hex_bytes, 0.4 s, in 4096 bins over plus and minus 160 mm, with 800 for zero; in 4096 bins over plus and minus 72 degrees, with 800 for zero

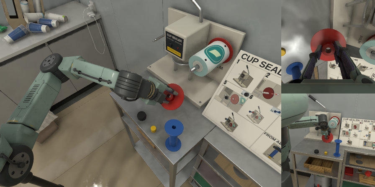R 45 517 418, 51 77 39, 60 -64 47, 36. Base. Camera 1446, -10 75 65, 99 13 0

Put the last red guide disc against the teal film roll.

7AD976764640802805C7F800800800
